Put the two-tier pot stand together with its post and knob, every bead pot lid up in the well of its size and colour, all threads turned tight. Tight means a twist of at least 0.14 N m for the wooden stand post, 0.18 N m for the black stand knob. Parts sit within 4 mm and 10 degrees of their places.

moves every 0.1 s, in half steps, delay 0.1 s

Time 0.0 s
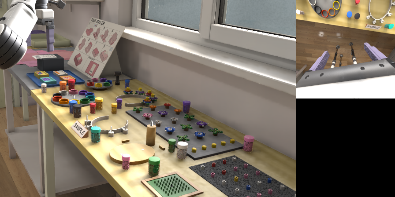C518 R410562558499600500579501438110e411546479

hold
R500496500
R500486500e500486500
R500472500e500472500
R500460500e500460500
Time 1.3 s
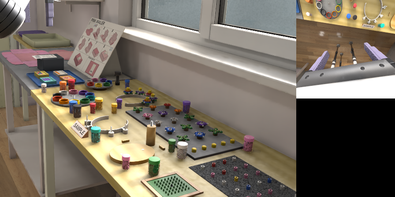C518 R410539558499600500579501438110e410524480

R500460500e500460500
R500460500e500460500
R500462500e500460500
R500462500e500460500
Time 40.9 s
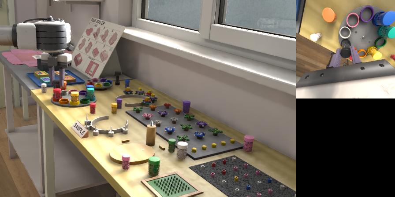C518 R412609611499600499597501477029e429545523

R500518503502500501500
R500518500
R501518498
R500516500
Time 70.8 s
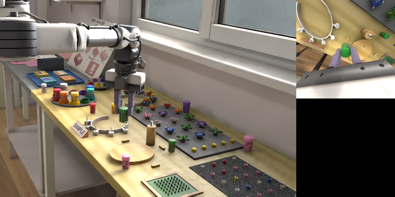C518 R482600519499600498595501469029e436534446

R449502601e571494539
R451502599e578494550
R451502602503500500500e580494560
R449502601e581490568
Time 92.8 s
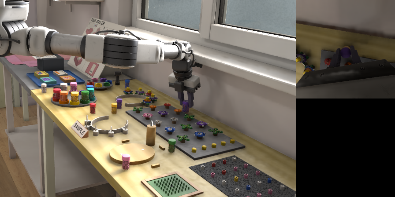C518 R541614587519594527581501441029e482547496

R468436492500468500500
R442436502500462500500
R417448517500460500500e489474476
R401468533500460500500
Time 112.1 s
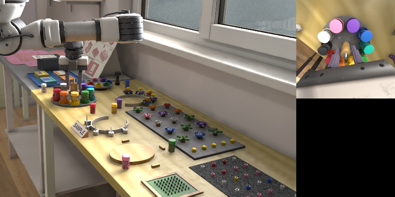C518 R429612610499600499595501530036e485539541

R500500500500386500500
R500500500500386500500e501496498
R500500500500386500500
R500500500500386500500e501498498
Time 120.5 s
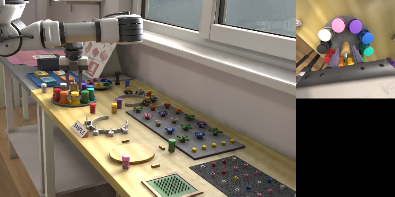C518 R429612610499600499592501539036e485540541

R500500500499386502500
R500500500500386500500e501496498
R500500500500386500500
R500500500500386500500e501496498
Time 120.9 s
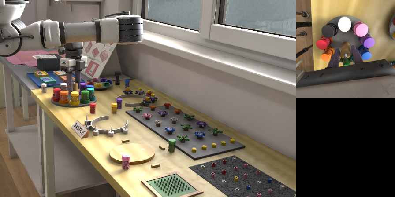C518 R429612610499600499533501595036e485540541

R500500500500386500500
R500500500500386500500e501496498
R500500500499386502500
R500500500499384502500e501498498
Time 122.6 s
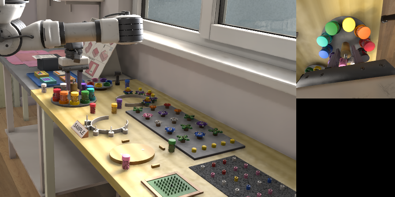C518 R429612610499600499416499446036e485540541

hold
hold
hold
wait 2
R500502500501518498500
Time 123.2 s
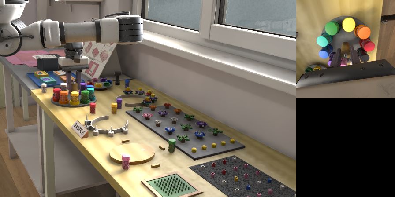C518 R429612610499600499416499446027e485540541

R500502500501538498500
R500502500500570500500e500498500
R500502500500598500500
R500502500501612498500e500498500
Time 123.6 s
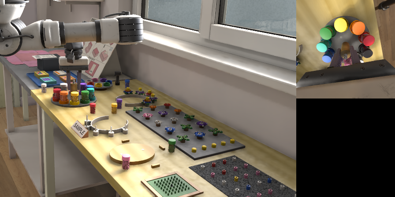C518 R429612610499600499400499490027e485540541

R500502500501614498500
R500502500500614500500e499500502
R502502501498614499500
R502502501498614499500e499498504
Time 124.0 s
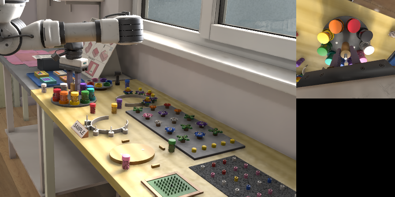C518 R429612610499600499426500567027e485540541

R502502501500616497500
R500502500500616497500e499500504
R500502500498614499500
R500502500498614499500e499498504
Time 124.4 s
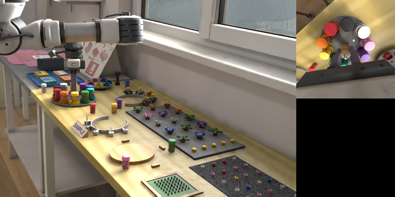C518 R429612610499600499500501600027e485540541

R501502498498614499500
R501502498498614499500e500496500
R501502498498616499500
R500502500498616499500
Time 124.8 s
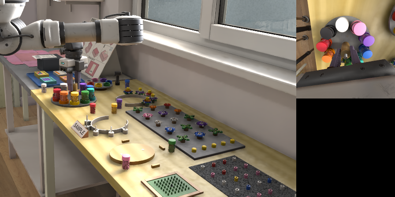C518 R429612610499600500575501567027e485540541

R500502500498614499500e502498501
R500502500498614499500
R501502498498614499500
R501502498500614500500e499502502
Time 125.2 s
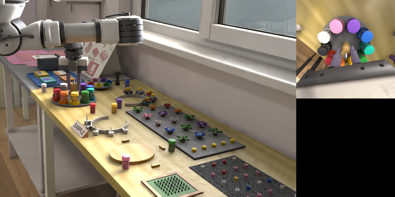C518 R429612610499600499598500479027e485541541

R500500500500616500500
R500500500498616499500e499500504
R500500500500614500500
R500500500500614500500e499500502
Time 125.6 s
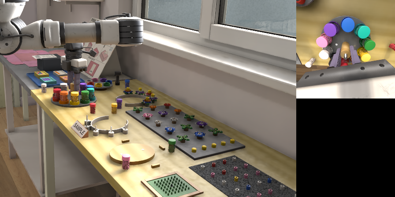C518 R429612610499600499559500419027e486541541

R500500500498614499500
R500500500498616499500e499498504
R500500500498614499500
R500500500498600499500e499498504
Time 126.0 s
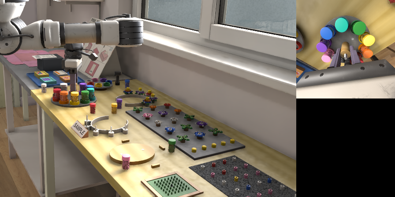C518 R429612610499600499479499402027e486542541

R500500500498582499500
R500500500498548499500
R500500500500518500500
hold
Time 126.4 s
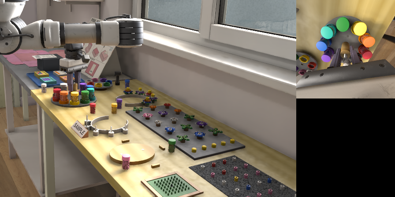C518 R429612610499600499444499417027e486542540

hold
R500500500500500500510
R500500500500500500509
hold
hold
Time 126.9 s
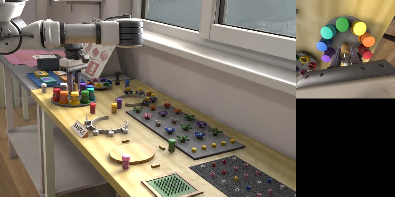C518 R429612610499600499444499417035e486542540

hold
hold
R500500500500496500500
R500500500500484500500
R500500500500464500500
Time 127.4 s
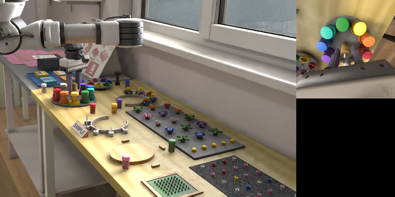C518 R429612610499600499446499416036e486542540

R500500500500432500500e499492502
R500500500500402500500
R500500500500388500500
R500498500499386502500e500494500
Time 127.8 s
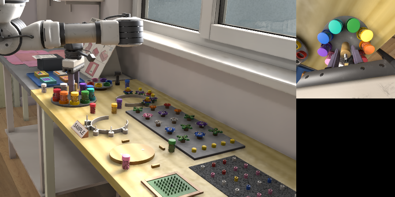C518 R429612610499600499498499400036e486542541

R500500500499386502500
R500500500500386500500
R500500500500386500500e499496504
R500500500500386500500
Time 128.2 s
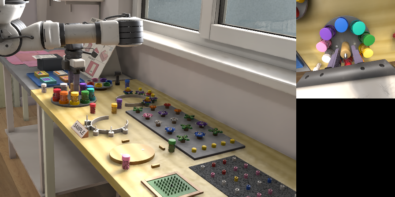C518 R429612610499600499579500439036e485541541

R500500500500386500500
R500502500500384500500e499500502
R500500500500384500500
R500500500499386502500e500496500
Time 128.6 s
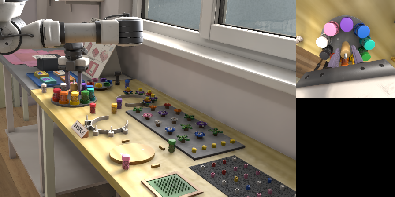C518 R429612610500600499600500508036e485541541

R500500500499386502500
R500500500500386500500e501496498
R500500500502386501500
R500500500500386500500e501496498
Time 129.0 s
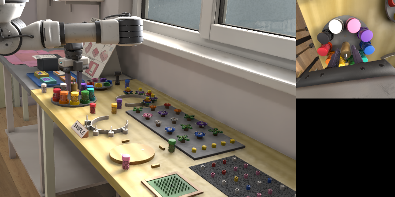C518 R429612610499600499561501579036e485541541

R500500500500386500500
R500500500500384500500e500494500
R500500500500384500500
R500500500500386500500
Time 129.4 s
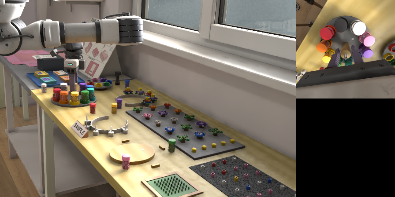C518 R429612610500600499471501596036e485540541

R500500500499386502500e501496498
R502500501499386502500
R500500500500386500500
R500500500502386501500e501498496
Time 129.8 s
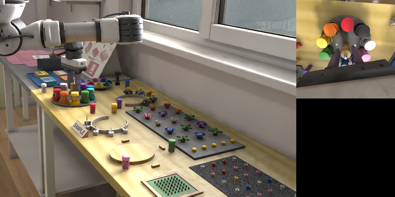C518 R429612610499600499415500552036e485540541

R500500500502386501500
R500500500500394500500
R500500500500432500500
R500500500500474500500
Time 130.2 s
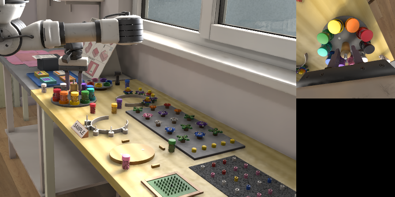C518 R429612610500600499403499477036e485540541

hold
R500500500500500500480
Re500492500
hold
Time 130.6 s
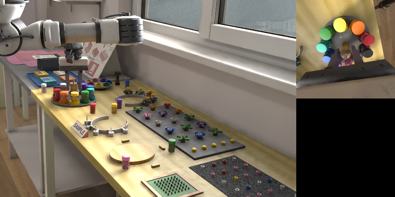C518 R429612610499600499404499472036e485540541

hold
hold
hold
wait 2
R500502500500516500500
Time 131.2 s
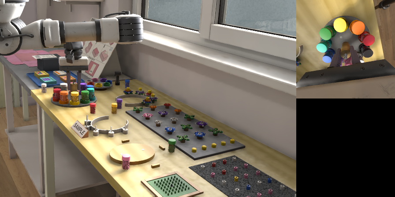C518 R429612610500600499404499473027e485539541

R500502500500538500500
R500502500500568500500
R500502500500592500500e500500500
R500502500500606500500
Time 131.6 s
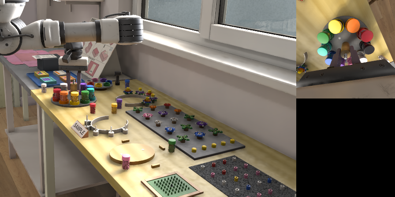C518 R429612610499600499400499508027e485540541

R500502500500610500500e499498502
R500502500500608500500
R500502500500608500500
R500502500498608499500e499502504
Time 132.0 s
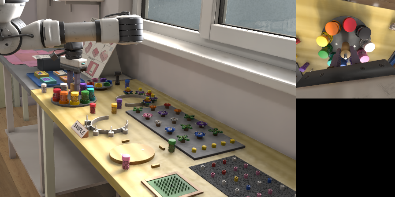C518 R429612610499600499435500576027e485541541

R500502500498608499500
R500502500500608500500e499498502
R500502500498610499500
R500502500498610499500e499500504
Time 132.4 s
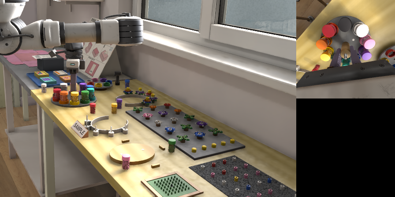C518 R429612610499600499509501600027e485540541

R500502500498608499500
R500502500498608499500e499500504
R500502500498608499500
R500502500498608499500e501498498
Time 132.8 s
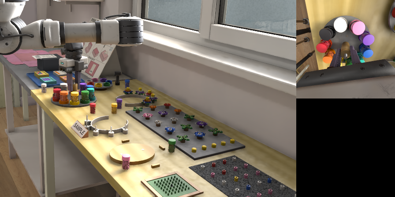C518 R429612610499600499577501564027e486541541

R500502500500608500500
R500502500498610499500
R500502500498610499500e502502501
R500502500500610500500
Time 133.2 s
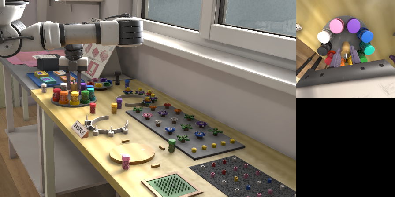C518 R429612610499600499598500481028e485541541

R500502500501608498500e501500498
R500500500501594498500
R500500500500574500500
R500500500498542499500
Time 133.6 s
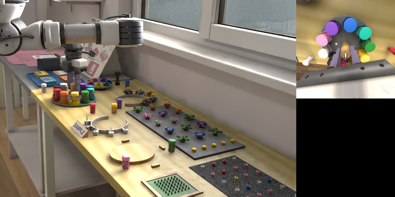C518 R429612610499600499570500428028e486542541

R500500500500516500500
hold
hold
R500500500500502500510
R500500500500502500509
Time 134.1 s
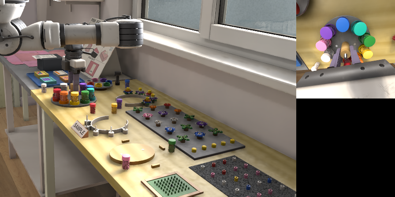C518 R429612610499600499561500421027e486543541

hold
hold
hold
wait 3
R500486500500498500500e497484503
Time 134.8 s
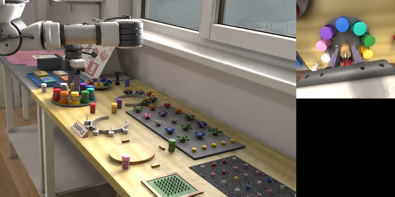C518 R429612610499600499560500420036e486543541

R502470501500496500500
R503450505500492500500
R508438512500488500506
R523444532500484500500
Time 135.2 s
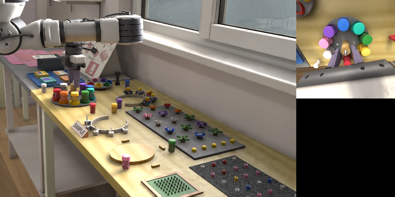C518 R430605611499600499564500423036e485537540

R537462553500484500500
R551484574500484500500e492496535
R559502586500484500500e490500544
R564512590501484498500
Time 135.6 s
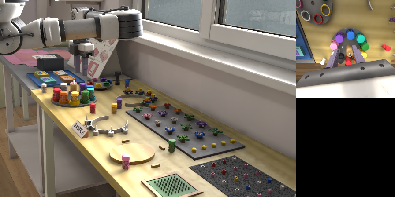C518 R438598623499600499572500431042e484536547

R565518591501484498500
R565522591501486498500
R560526587500486500500
R551532574501486498500e480514553
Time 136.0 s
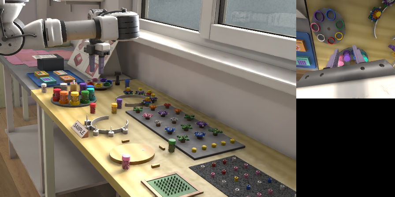C518 R452602642499600499580500439042e480541559

R538536554501490498500e484514539
R520534529501494498500
R505530509
R500522500
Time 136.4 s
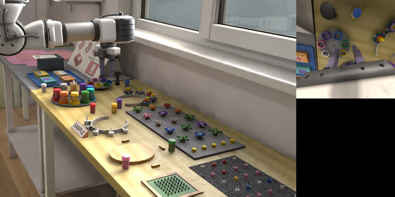C518 R458609652499600499583500445042e478544564

R500514500
R500508500
R500504500
hold
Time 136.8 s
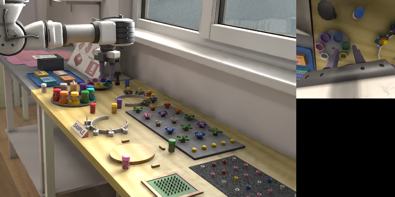C518 R458611652499600499583500445042e478545564

hold
hold
R500508500
R500518500
R500526500
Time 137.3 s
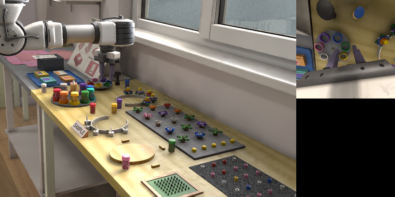C518 R458613651499600499583500445042e478546564

R500530500
R498526499
R498518499
hold
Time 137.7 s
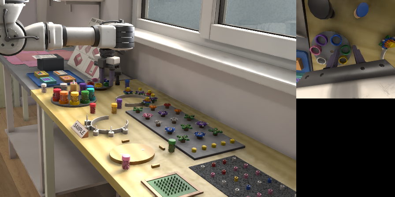C518 R458618651499600499583500445042e478549564

hold
R500500500500500500479
hold
hold
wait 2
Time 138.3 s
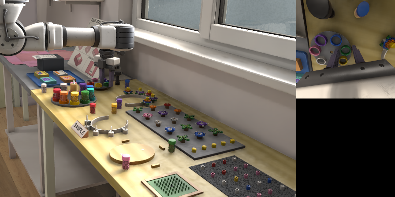C518 R458619651499600499583500445029e478549564

hold
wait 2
R502486501500502500500
R501472498500504500500e503478497
R494454485500506500500
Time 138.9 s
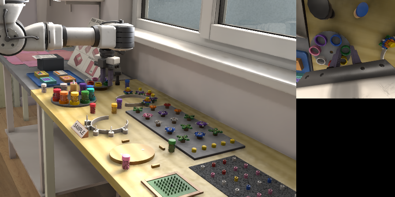C518 R458616651499600499583500444029e478547564

R485442467500508500500
R476442444500510500500
R468450422499512502500e522470438
R462458407499512502500e522472428
